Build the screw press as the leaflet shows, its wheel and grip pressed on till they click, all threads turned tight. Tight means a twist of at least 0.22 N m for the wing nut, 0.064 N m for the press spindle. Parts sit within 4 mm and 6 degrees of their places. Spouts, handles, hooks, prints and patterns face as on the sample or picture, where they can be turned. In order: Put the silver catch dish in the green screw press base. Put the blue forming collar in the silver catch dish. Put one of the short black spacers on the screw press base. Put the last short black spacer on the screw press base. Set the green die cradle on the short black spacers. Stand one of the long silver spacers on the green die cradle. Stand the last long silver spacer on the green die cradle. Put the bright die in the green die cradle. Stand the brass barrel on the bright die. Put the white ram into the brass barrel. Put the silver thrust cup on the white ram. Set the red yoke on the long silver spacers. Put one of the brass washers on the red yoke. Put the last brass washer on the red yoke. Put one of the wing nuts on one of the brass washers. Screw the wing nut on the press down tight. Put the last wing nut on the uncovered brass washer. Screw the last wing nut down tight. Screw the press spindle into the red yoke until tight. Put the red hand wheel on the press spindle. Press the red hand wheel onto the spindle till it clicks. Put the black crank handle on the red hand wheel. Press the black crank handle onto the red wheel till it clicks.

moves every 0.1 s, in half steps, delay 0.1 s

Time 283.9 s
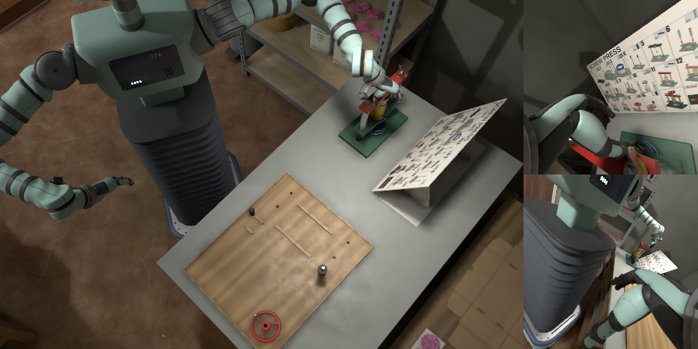C563 R373791383492596526586493551080t513490603i518589604m503590605e294744391 L580798458500600500400500498045t514489605i518431606m504431605e522741523

L494476499i500510500m500510500
L480468504500506498500t499495500i500506500m500505500
L461468509500512498500t499495500i500504500m500504500
L447480511500516500500
L443494511500518500500t500499500i500502500m500501500
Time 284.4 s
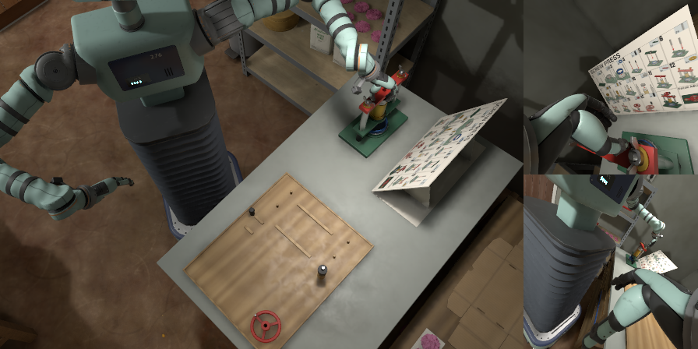C563 R373791383492596526586493551080t513490603i518589604m503590605e294744391 L573792459501600500400501506029t513483605i518441606m504441605e519740529

L459508508500514500500t500495499i500504499m500502500
L480518504500508500500t500497500i500500499m500501500
L492520501
L498514500500504502500i500498500
L500506500500516502500
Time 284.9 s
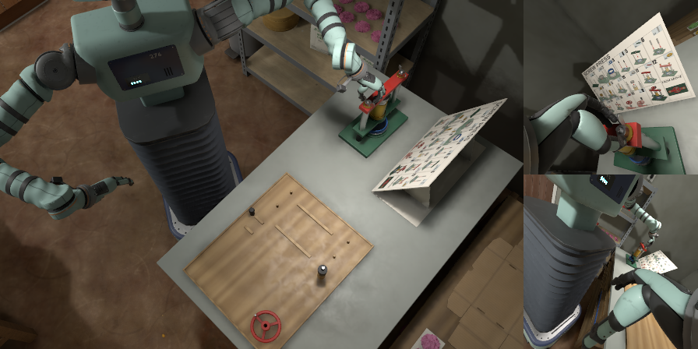C563 R373791383492596526586493551080t513490603i518589604m503590605e294744391 L567796460501600500401501514024t513479605i518442605m504442605e516743532

L498500502500534500500
L498496504500550500500
L500496502500562500500e478520520
L500496500500566500500
L500496500500568500500i500502500e491508507
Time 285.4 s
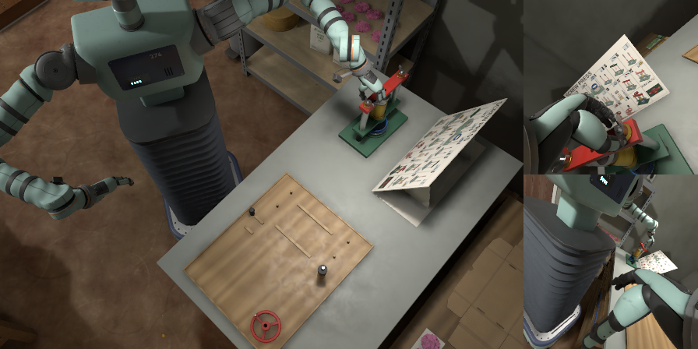C563 R373791383492596526586493551080t513490603i518589604m503590605e294744391 L568797460500600500415500553025t513479605i518441605m504442605e512746536

L500496500500568498500
L500498500500568498500t499500499
L498498500500568500500i500502500
L498496500500568500500
L498496498500568500500
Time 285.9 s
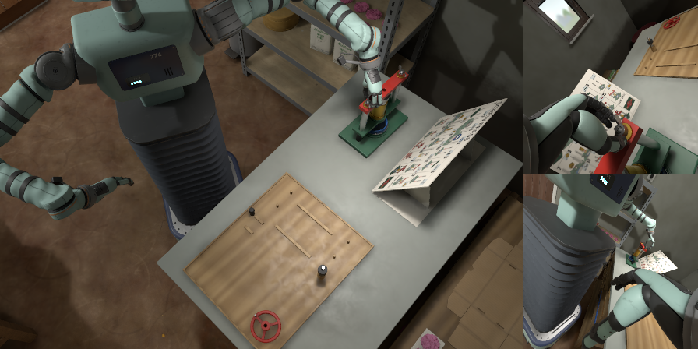C563 R373791383492596526586493551080t513490603i518589604m503590605e294744391 L568797460500600500470500595026t514480604i517441606m504442605e513749535

L498496498500568500500t498499500i501503500
L498496500500558498500t497499500
L498496500500544498500t496498500
L498496500502524500500
L498496502502508500500
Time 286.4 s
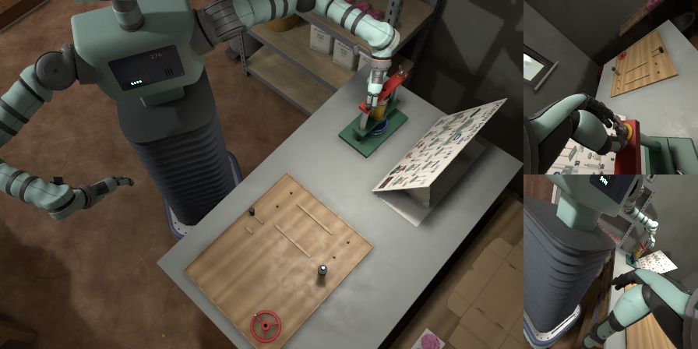C563 R373791383492596526586493551080t513490603i518589604m503590605e294744391 L568797459501600499514501599026t515481605i518442606m504442605e517751528

Lt495497499
Lt494497499i501502499
L498496502500504500500t494497499
L498496502500518500500t494497499
L498496500500534500500t494497499i500503499
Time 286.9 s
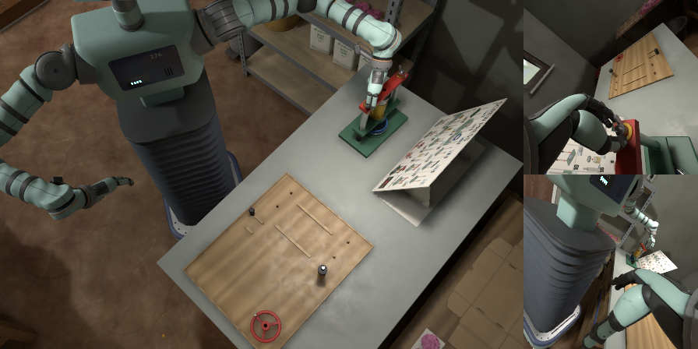C563 R373791383492596526586493551080t513490603i518589604m503590605e294744391 L568797459500600500521500598026t514480604i518441605m504442605e519751526

L498496498500552500500t494497499
L498496498500564500500
L498496500500568500500t493496499
L498496500502566500500
L498496500502554498500t492496499i501504499
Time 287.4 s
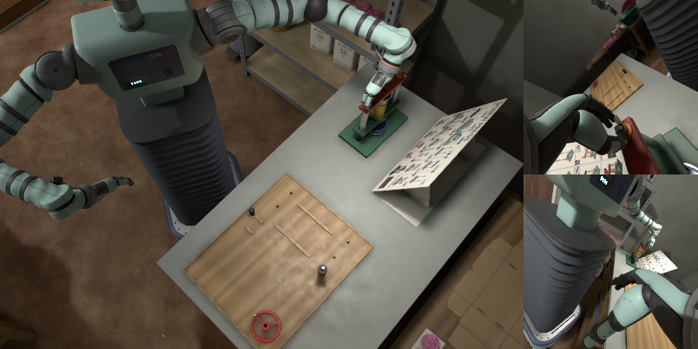C563 R373791383492596525586493551080t513490603i518589604m503590605e294744391 L568797459500600499565500576026t515480604i517441605m504442605e524750516

L496496500500540498500t490496499
L496496500500522500500i502505500
Lt488496499i502505500
L498496502t487495498
Lt486495498i502506499
Lt485495498
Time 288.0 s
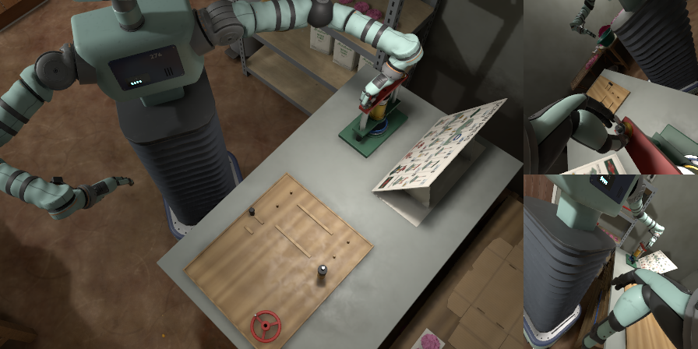C563 R373791383492596525586493551080t513490603i518589604m503590605e294744391 L568797459500600500580500559026t517480605i517440606m504442605e528749508

L498496502500486500500i503506499
L498498502500468500500t484495497i503507499
L498496502500452500500t485495497
L498496502500444500500t486494497
L500496502498464498500i500505498
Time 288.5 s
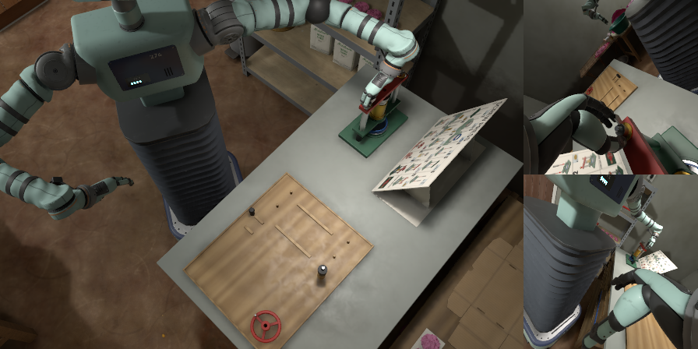C563 R373791383492596526586493551080t513490603i518589604m503590605e294744391 L568797459500600500564500577025t511480605i519442606m504442605e525749514

L500496500498488500500i500505498
hold
Lt494496498i500504499
L502492498t496496498i499504499
L500484498t497496498
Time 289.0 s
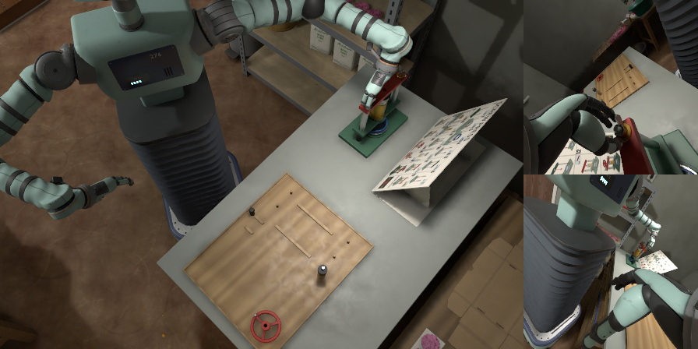C563 R373791383492596525586493551080t513490603i518589604m503590605e294744391 L568797459500600500550500586023t507479604i520443605m504442605e523750519

L499472494t498496499
L498462478500500498500t498496499i499503500
L494460455500498498500t499495499i498501500
L490472429500496500500t503499500i499497501
L488488411500494500500t506502501i499496501
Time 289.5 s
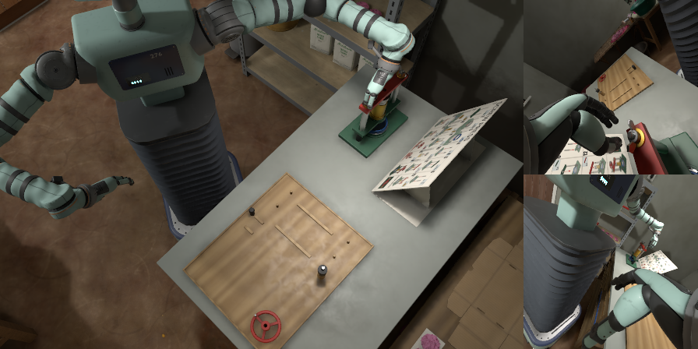C563 R373791383492596525586493551080t513490603i518589604m503590605e294744391 L568791454501600500549500587019t506476603i518447604m504442605e524747517

L484492406500494500500t505503501
L480492412498494500500t503503501
L480490428498494500500i500499500
L483490446498494500500
L487492465
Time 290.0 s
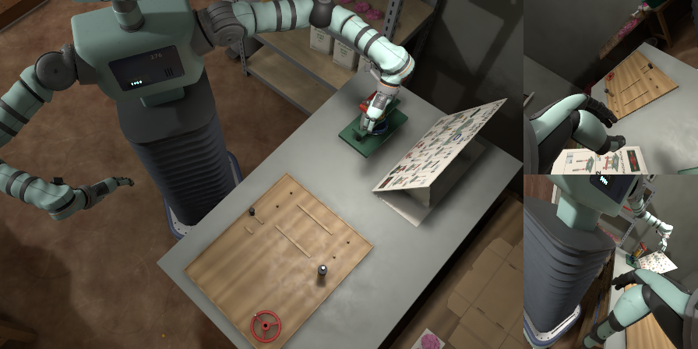C563 R373791383492596526586493551080t513490603i518589604m503590605e294744391 L564789431500600501544499590023t512479604i517443605m504442605e529746505

L490494479
L495494492
hold
L498498502
hold
